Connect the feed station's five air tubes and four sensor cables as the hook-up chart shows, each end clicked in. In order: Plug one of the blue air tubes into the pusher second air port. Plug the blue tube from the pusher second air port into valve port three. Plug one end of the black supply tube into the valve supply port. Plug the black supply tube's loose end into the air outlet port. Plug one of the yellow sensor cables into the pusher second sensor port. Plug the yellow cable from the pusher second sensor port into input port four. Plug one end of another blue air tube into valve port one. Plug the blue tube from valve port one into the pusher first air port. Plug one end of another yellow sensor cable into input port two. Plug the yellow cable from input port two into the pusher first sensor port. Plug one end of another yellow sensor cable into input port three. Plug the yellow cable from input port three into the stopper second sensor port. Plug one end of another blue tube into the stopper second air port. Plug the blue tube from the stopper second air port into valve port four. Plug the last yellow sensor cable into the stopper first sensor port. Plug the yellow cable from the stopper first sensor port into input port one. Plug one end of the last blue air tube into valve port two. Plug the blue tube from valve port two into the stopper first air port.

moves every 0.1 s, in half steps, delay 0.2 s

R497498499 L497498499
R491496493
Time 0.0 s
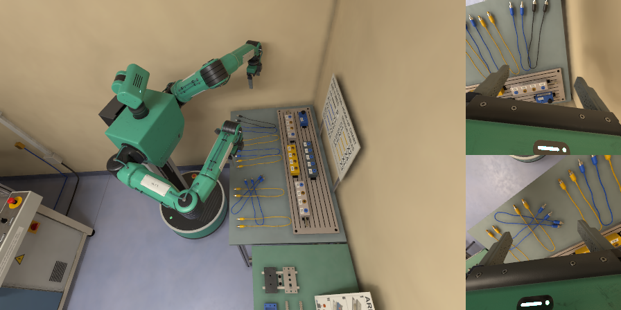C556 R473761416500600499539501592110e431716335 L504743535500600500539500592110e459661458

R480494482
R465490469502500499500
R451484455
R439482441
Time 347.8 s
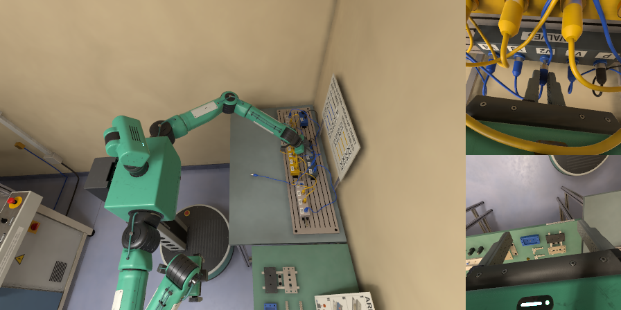C556 R443736270500600500500500600110e390718204 L580804442566575490515499599013e464734488

L496504500
L496508500
L496512500
L496514500
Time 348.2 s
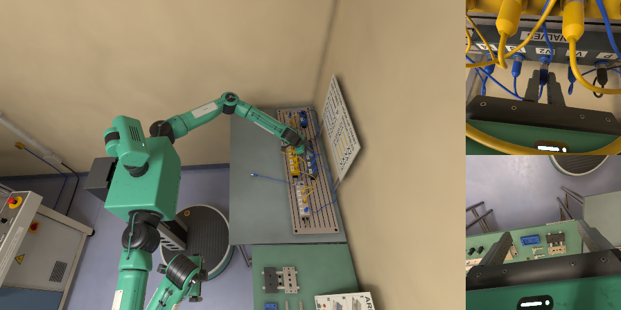C556 R443736270500600500500500600110e390718204 L580804442566574491515499599013e465735488

L496518500
L496518502
L496522502
L496526502
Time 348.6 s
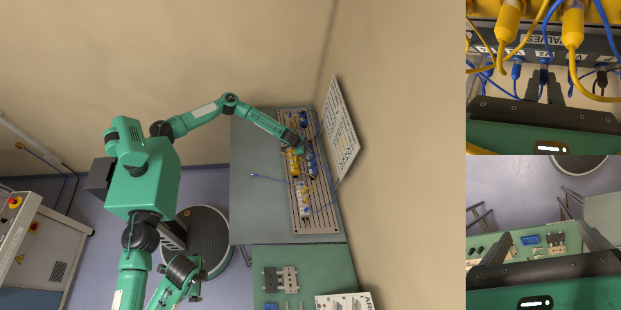C556 R443736270500600500500500600110e390718204 L580806442567574491515499599013e465736488

L496528502
L498532501
L496536502
L496540502e509510485
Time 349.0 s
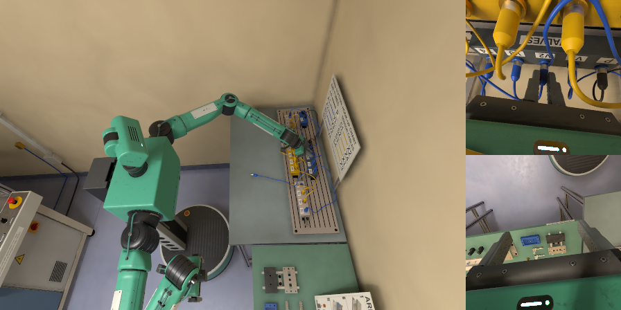C556 R443736270500600500500500600110e390718204 L580806442568573490515499599013e465737487

L502502504500500500500e500500500
hold
hold
hold
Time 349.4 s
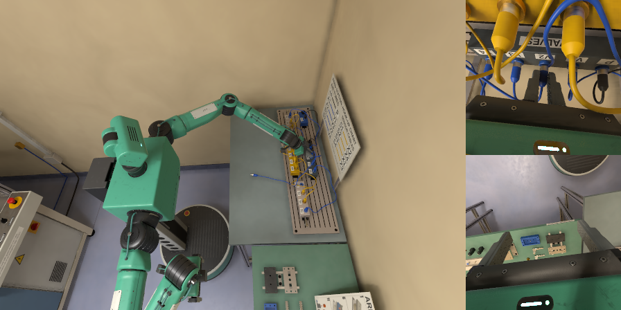C556 R443736270500600500500500600110e390718204 L580807442569572491515498599013e465737487

hold
hold
hold
L499496503
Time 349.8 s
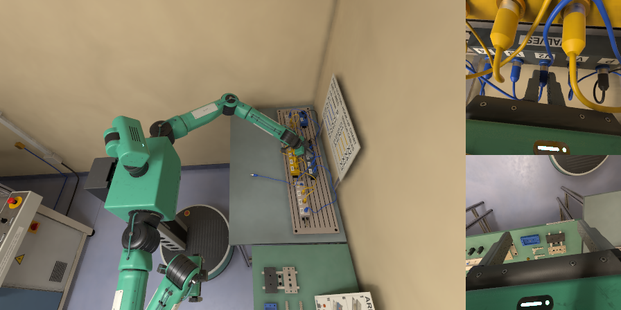C556 R443736270500600500500500600110e390719204 L581807442568572490515499599013e465737488

L499494503
L499496503
L499498503
L499500503
hold
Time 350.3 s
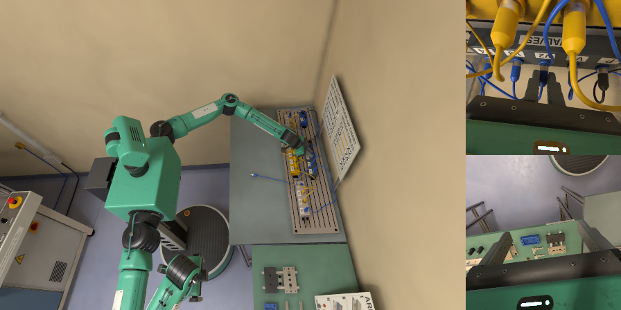C556 R443736270500600500500500600110e390719204 L581807442568573490515499599013e464737488

hold
L499490503
L499482503500500500500
L499474503
L499470503
